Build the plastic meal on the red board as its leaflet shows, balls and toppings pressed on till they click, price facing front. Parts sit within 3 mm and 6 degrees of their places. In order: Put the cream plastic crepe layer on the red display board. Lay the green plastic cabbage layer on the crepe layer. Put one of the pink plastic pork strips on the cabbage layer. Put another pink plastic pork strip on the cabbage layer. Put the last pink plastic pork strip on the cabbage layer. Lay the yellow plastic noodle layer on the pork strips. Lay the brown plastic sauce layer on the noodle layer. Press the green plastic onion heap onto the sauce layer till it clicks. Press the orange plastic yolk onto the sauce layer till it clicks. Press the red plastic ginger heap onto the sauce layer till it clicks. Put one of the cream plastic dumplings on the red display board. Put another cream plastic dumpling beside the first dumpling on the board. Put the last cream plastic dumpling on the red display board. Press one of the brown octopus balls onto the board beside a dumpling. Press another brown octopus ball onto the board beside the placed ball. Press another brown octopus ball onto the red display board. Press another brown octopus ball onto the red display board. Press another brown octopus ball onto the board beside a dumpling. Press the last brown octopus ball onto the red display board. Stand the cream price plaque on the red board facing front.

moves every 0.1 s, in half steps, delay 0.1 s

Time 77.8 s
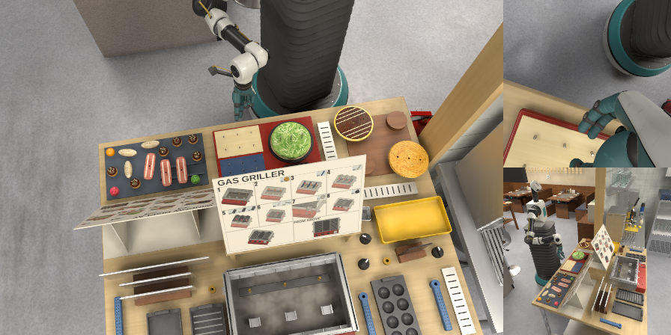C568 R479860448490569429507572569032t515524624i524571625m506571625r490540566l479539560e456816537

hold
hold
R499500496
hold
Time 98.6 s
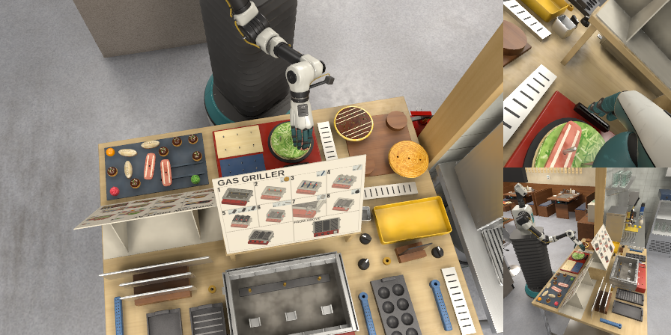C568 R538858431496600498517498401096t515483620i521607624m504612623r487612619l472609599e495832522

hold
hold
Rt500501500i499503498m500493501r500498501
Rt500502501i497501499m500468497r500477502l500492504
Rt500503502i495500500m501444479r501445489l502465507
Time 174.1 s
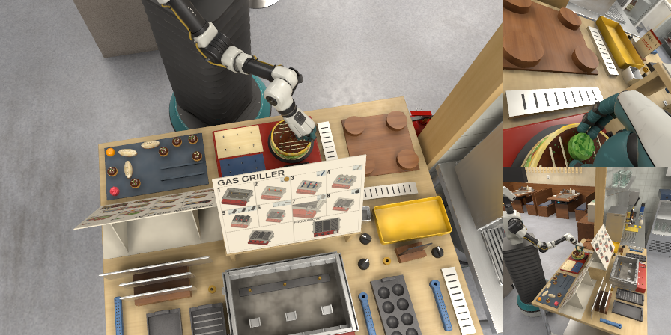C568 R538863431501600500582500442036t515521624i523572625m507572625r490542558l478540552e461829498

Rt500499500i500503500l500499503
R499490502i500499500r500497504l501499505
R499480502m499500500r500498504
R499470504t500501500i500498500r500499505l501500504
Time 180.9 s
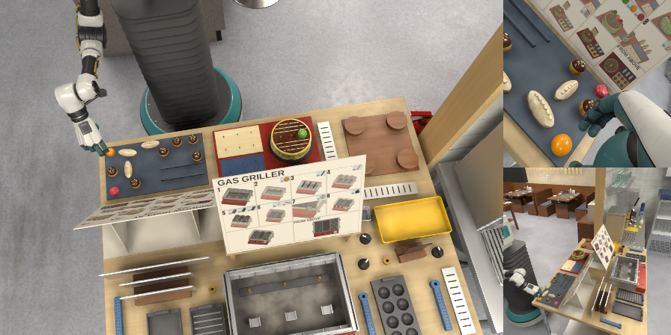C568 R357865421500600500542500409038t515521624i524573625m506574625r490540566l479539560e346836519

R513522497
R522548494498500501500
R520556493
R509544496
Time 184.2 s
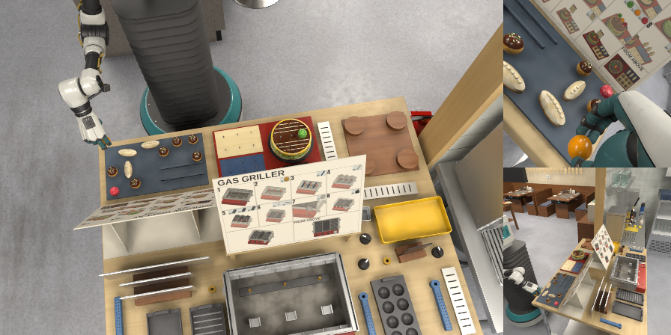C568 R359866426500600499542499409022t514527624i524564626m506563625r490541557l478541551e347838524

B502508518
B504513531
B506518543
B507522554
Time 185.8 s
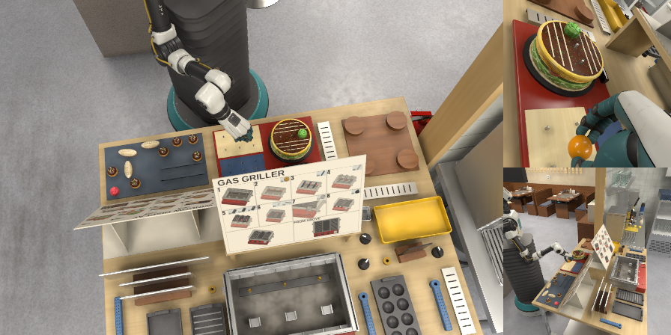C568 R488865433500600499588500452022t514527624i524564626m506563625r490543556l478541551e420838504

hold
hold
hold
hold
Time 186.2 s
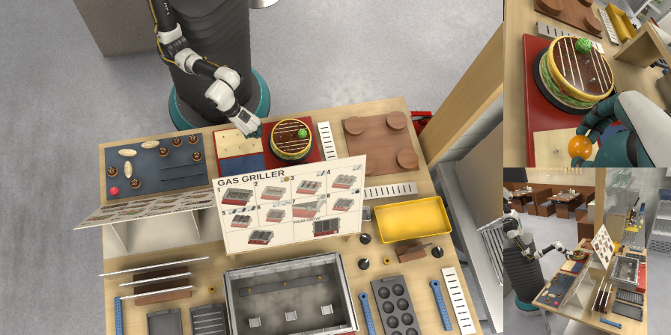C568 R491866434500600499589499454022t514527624i524564626m506563625r490543556l478541551e421838504

hold
hold
hold
hold
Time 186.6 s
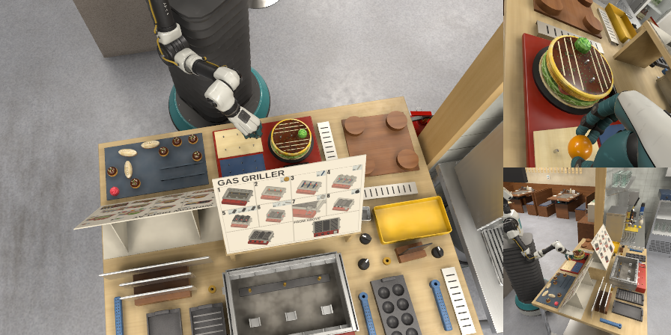C568 R491865434500600499589500454022t514527624i524564626m506563625r490543556l478541551e422838504

hold
R521484499500506500500
R547468496500514500500
R572456492500522500500
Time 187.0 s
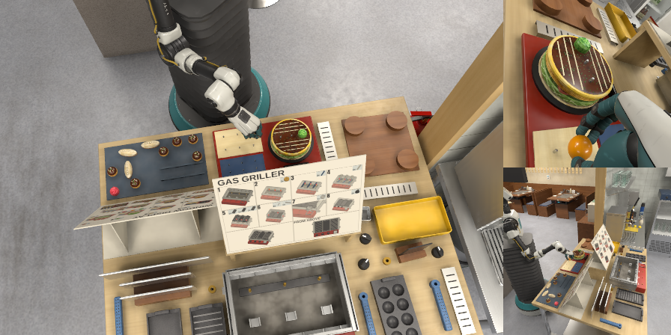C568 R493864434500600499587499451022t514527624i524564626m506563625r490543556l478541551e427838505

R583452491500524500500i498490496m500494498l500501500
R592454489500526500500
R594462488500528500500
R594480488500530500500
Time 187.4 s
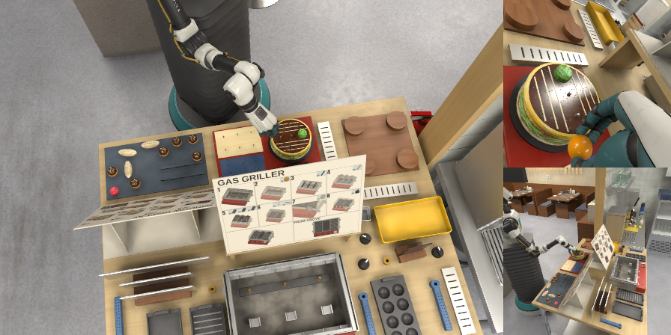C568 R510856432500600500578500437022t514527624i524564625m506563625r490543556l478542551e448831506

R592496489499528502500
R568512493498522501500
R544520497498514499500
R516518500
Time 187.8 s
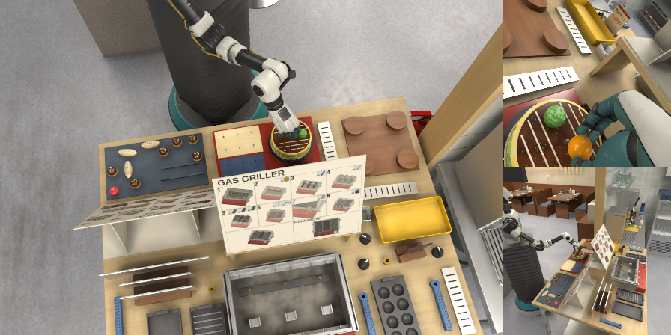C568 R526856429499600500565501424022t514527624i524564625m506563625r490543556l478542551e460824506

hold
R499498502
R499498502
hold
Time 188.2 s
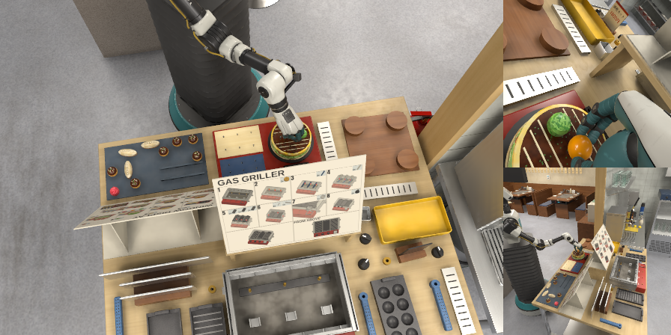C568 R528858429500600500564500423022t514527624i524564625m506563625r490543556l478542551e461824506

R499500502
R499506504
R499510504
R501510502
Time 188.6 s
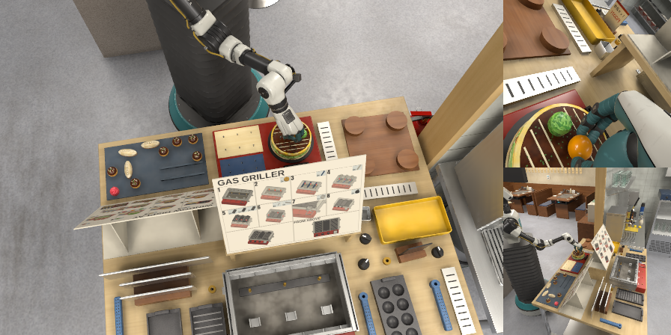C568 R528860429500600500564500423022t514527624i524564625m506563625r490543556l478542551e460824506

R501506502
R499504502
R499506502
R499506502
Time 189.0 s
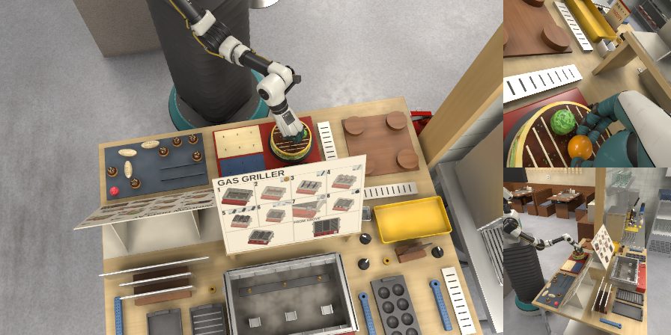C568 R528862429500600500564500423022t514526624i524564625m506563625r490543556l478542551e460824506

R499504502
hold
hold
Rt501508498i499495499m500497499
Rt499500500i500500501m500499500
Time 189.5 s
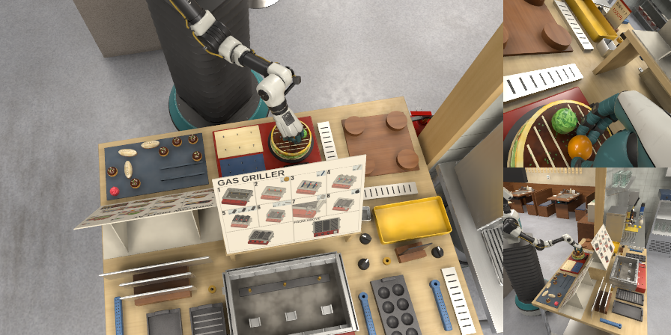C568 R528862429500600500564500423023t514526624i524564625m506563625r490543556l478542551e460824506

Rt500498500i500502500m500502500
R499500504t500496500i500504500m500505500
Rt501495500i500507500m500509500r500499502l500499501
Ri500506500r500497503l501498505
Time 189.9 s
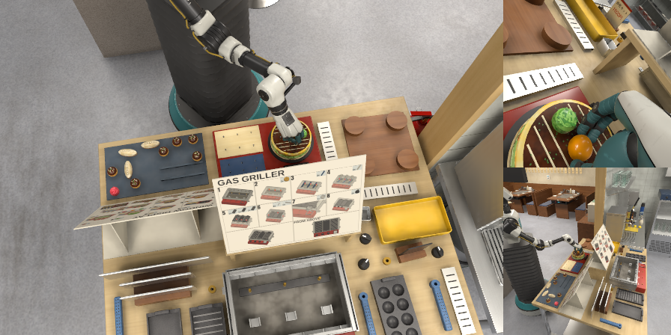C568 R528863429500600500564500423031t514522624i524569625m506568625r490542556l478542551e460824506

Rr500498506l500499503
Ri500502500r500499504l501498505
R501490502
R501480502r500500502l501499504
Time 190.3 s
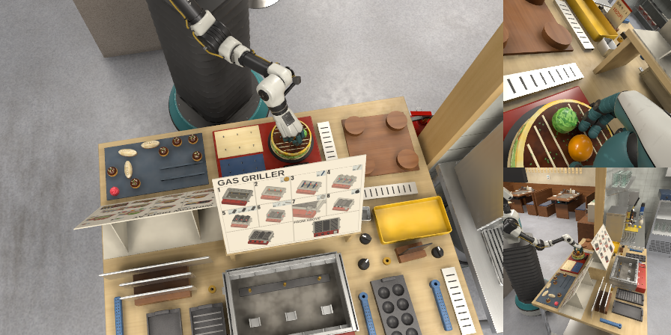C568 R528862429500600500564500423038t515520624i524572625m506572625r490540562l479539557e460824506

R499470504t500501500r500500502l500500502
R498468506r500500502
R495474509r500500502l500500501
R490482516t500501500r500500502
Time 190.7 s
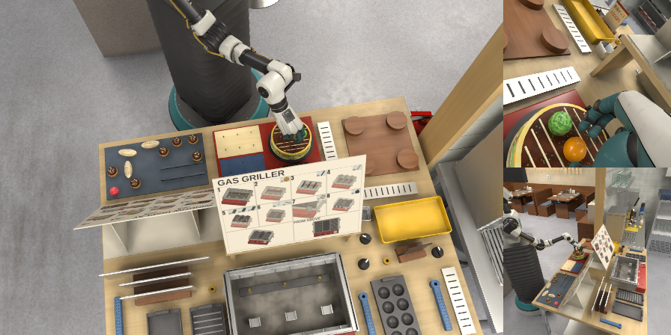C568 R528857430500600500564500423037t515520624i524573625m506572625r490540564l478539559e460824507

R484492523
R481496526
R484502523
R491506512
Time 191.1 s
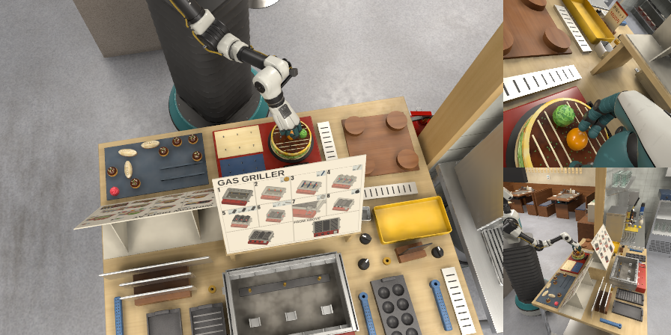C568 R524857434500600500564500423037t515521624i524573625m506572625r490540566l478539560e458827511

R497510505
R499512502
R499516504
R499520504m501501501
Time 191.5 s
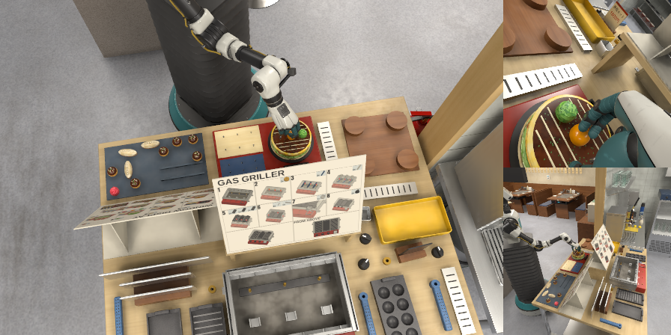C568 R524858434501600499564498423036t515521624i524571625m506571624r490540566l478539560e458828511

R499526504
R497532503i500502501m501502501
R497534505
Ri499504502m501504502
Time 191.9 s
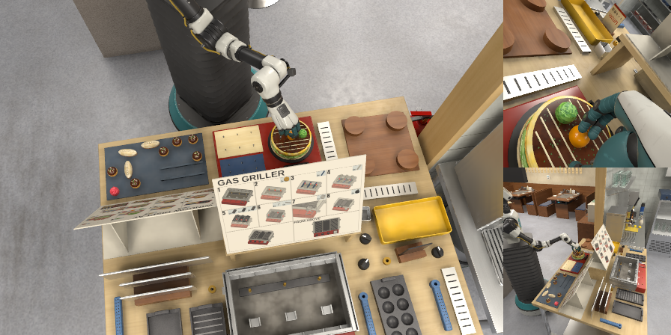C568 R524858434503600498564496423034t515521624i524570624m506570624r490540566l479539560e457828511

R497522505m501505502
R497504505i499505502
R497480503m501505502
R499454502
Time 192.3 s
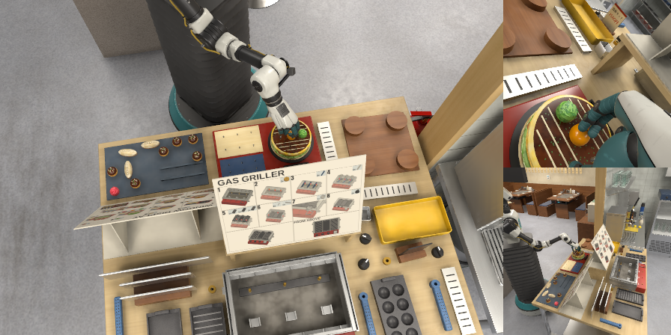C568 R524857434501600499564499424038t515521624i523574626m507574626r490540566l479539560e457828511

R501446502i500500499m499500500
R500464506i501498499m499498499
Rm499497499
hold
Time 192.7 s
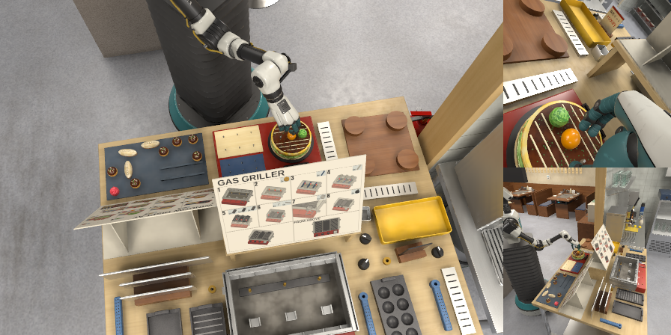C568 R524851434500600500564500423038t515521624i524573626m506574626r490540566l479539560e459826510

hold
R473500493500508500500t500499500m500501500
R443502483500516500500m500501500
R414506475500524500500
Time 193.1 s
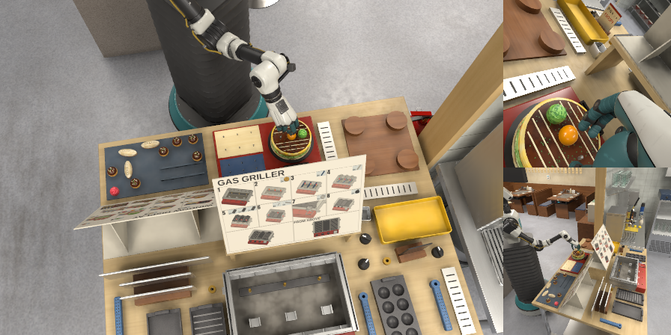C568 R519851432500600500560500420038t515520624i524573626m506573625r490540566l479539560e456828510

R400504471500526500500
R390506469499528502500
R390506469500530500500
R390508469500530500500
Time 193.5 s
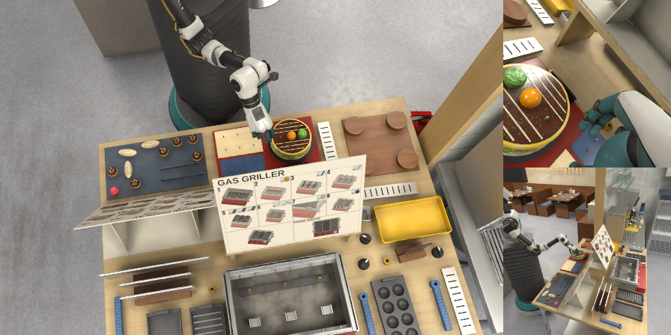C568 R497853426500600500544500410038t515520624i524573626m506574625r490540566l479539560e442834506

R392508469499530502500
R392506469499528502500
R390506469500528500500
R392506469500528500500
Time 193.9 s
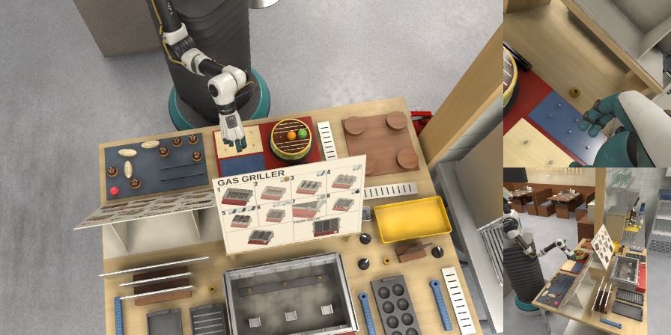C568 R475855419500600500525500403038t515520624i524573626m506574625r490540566l479539560e423837501

R392506469499530502500
R394506470499530502500
R395506468500528500500
R393506467500528500500
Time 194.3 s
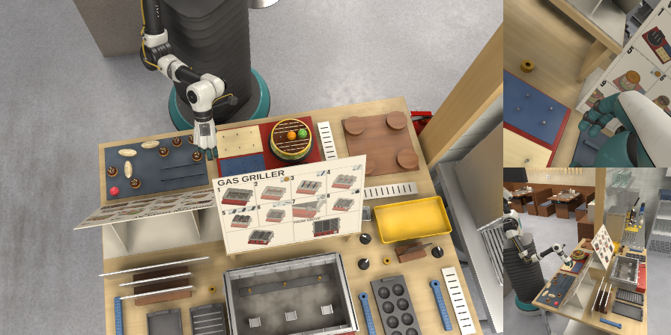C568 R453857412500600500504500400038t515520624i524573626m506574625r490540566l479539560e402833495

R391506467500528500500
R392508469500528500500
R392508469499530502500
R392506469499530502500
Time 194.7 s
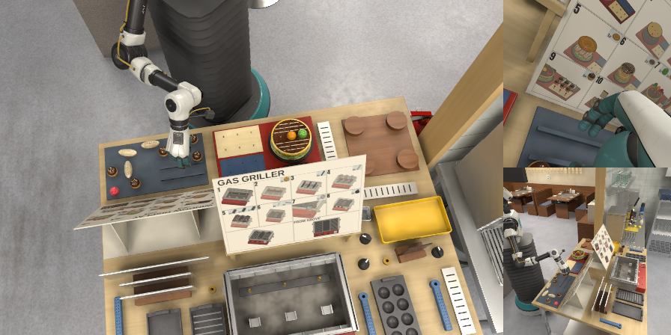C568 R431860405500600500484500401038t515520624i524573626m506574625r490540566l479539560e381823489

R395506468500528500500
R395506468500528500500
R393506467499530502500
R392506469499530502500
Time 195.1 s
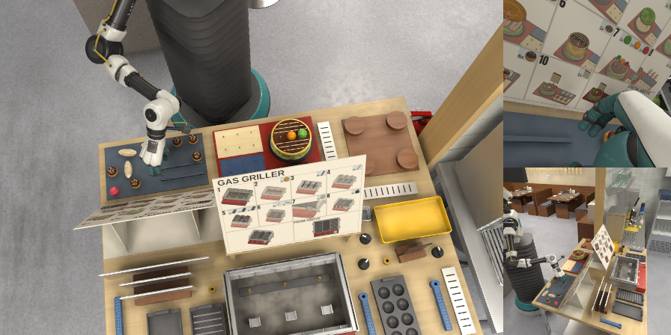C568 R409861398500600500464500407038t515520624i524573626m506574625r490540566l479539560e367808485

R392506469500528500500
R393506467500528500500
R393506467499530502500
R392506469499530502500
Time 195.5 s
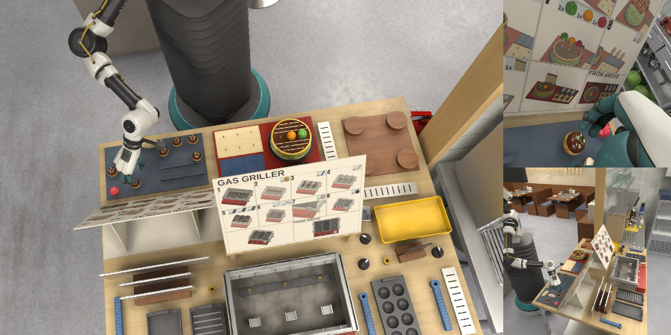C568 R387864390500600500446500416038t515520624i524573626m506574625r490540566l479539560e361797481

R396506470499528502500
R415502475500522500500
R443502487500516500500
R470498494
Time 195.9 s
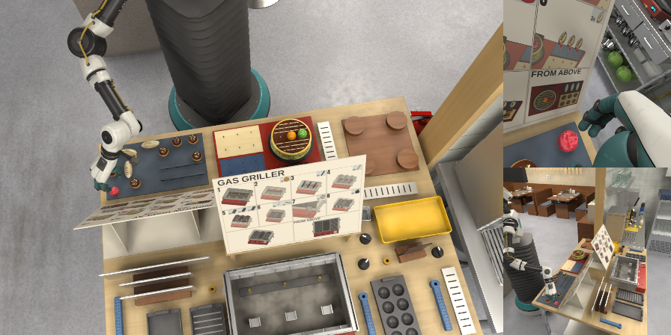C568 R369865385501600501433501426038t515520624i524573626m506574625r490540566l479539560e362796480

hold
hold
hold
hold
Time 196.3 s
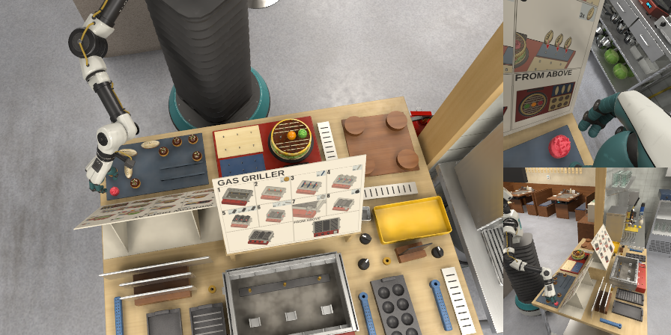C568 R368865384500600500432500426038t515520624i524573626m506574625r490540566l479539560e362797480

hold
R501494502
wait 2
R501496502
hold
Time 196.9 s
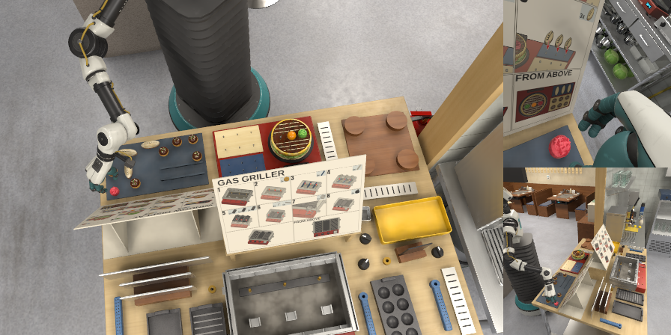C568 R368865384500600500432500426038t515520624i524573626m506574625r490540566l479539560e362797480

hold
R504522493498500499500
R506548485
R509558488
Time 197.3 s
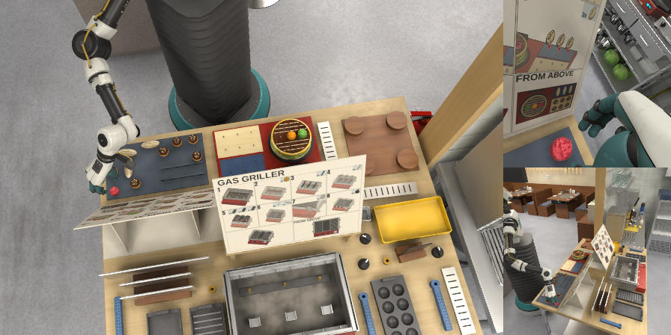C568 R368870383501600500432500427038t515520624i524573626m506574625r490540566l479539560e368804480

R508546494499500502500
R504530501
R501518502
R501506504
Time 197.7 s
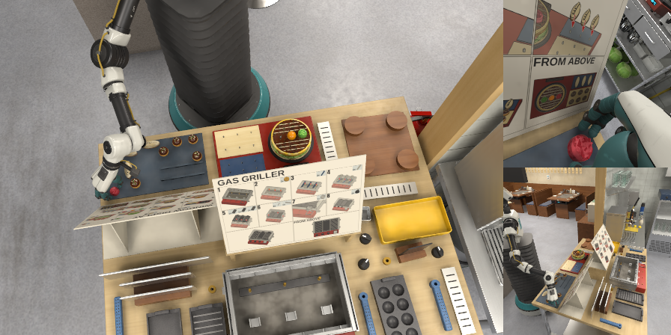C568 R369878381500600500432500427038t515520624i524573626m506573625r490540566l479539560e376811480

hold
hold
Rt500505500i500494500m500495500
hold
Ri500494500m500495500
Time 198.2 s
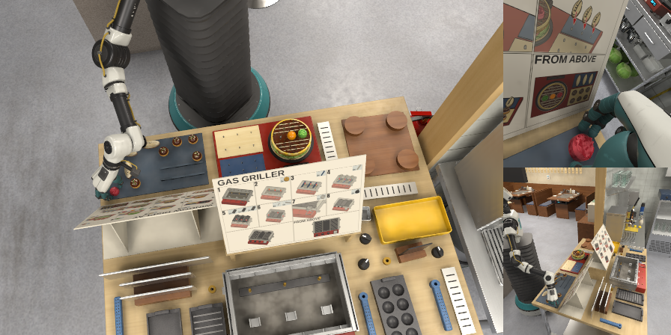C568 R369878381500600500432500426034t515521624i524570626m506571625r490540566l479539560e376811480

Rt500505500i500494500m500495500
R499500502t500505500i500494500m500495500
Rt500505500i500494500m500495500
Rt500502500i499498500m500499500
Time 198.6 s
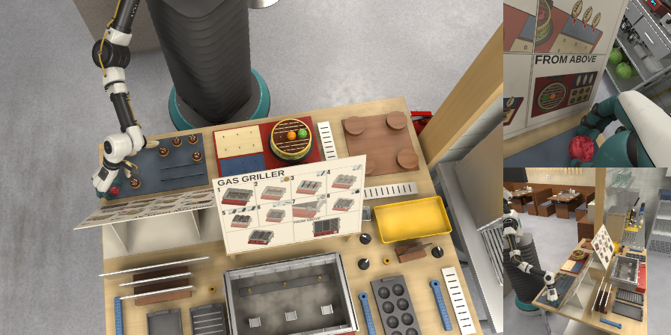C568 R369878381500600500432500426026t515523625i524564626m506565626r490540566l479539560e376811480

Rt501509498i499496499m500498499l500500499
Rt501515496i499494497m500495497r500500497l501500497
Rt502519495i499491497m500493497
Rt502517496r500500497l501501497
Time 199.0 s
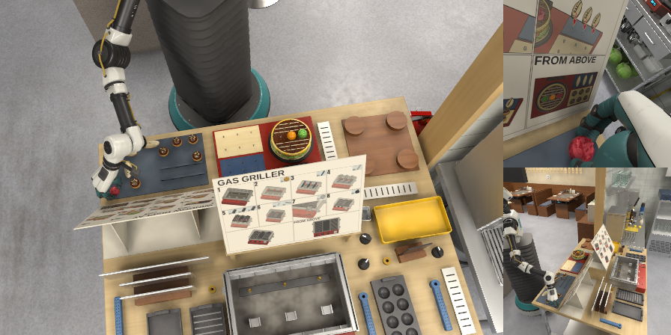C568 R369878381500600500432500426024t515525624i524563625m506564625r490540564l479539558e376811480

R501490504m500492498r500500497l501500497
R499474504l500500498
R499440502t501514497i498492498m500493498r500500497l500500498
R499418502t501512497i498493498m500495497l500500498
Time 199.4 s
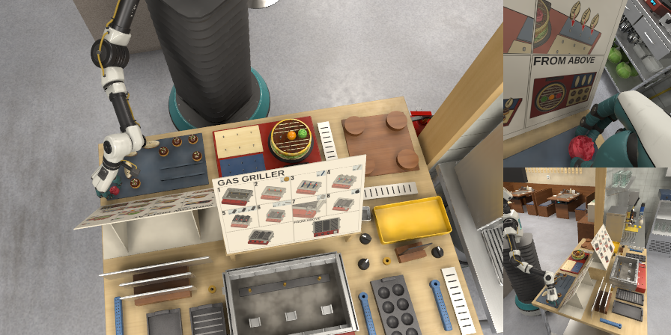C568 R369875381500600500432500427023t515525624i525563626m506564626r490540561l479539555e372808480

R503436505t501513497m499494497r500501497l500501498
Rt501515496l500501498
Rt501513497
R502496501t501512497m500495498r499501499l500501499
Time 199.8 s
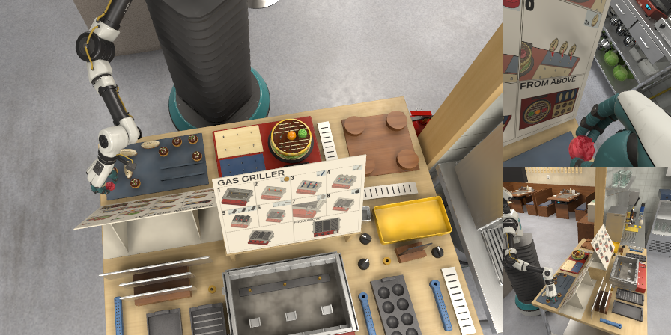C568 R369866382500600499432499427023t515525624i524563626m506564625r490541557l479540552e367801479

hold
R517492507500496500500r500501499l500501499
R543488516500488500500
R574484526500480500500
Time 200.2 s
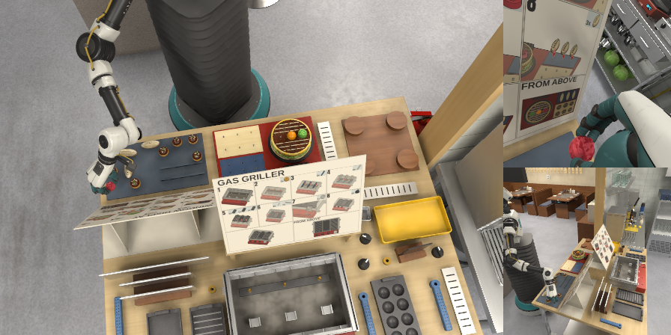C568 R371865382500600500433500425024t515525624i524563626m506564625r490542556l478542551e366801479

R596480534500474500500r499501499
R609478535500470500500
R612480536500468500500t501514497m500494498
R613482534500470500500t501516496i499492497r500501500
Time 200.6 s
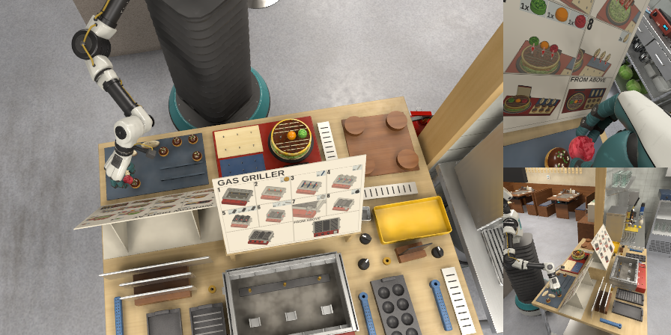C568 R390862388500600499449499414024t515525624i524563626m506564625r489542556l478542551e364801482

R615482535501470498500t501514497i499493498
R613482534502468499500t501512497i499494498m500495498
R615482535502468501500t502512497
R615484535500468500500
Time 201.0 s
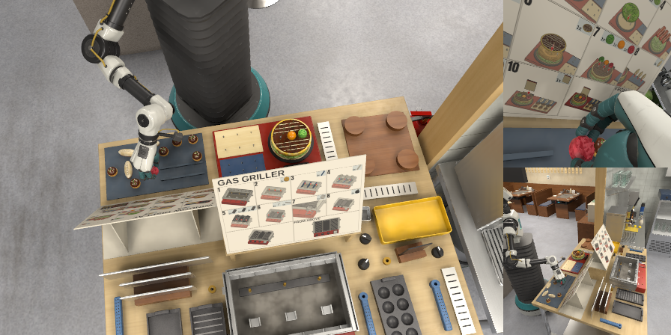C568 R413859395500600500469500405023t514525624i524562625m506564625r490543556l478542551e373813484

R615484535500470500500
R613484534500470500500
R613486534500468500500
R615486535501468498500
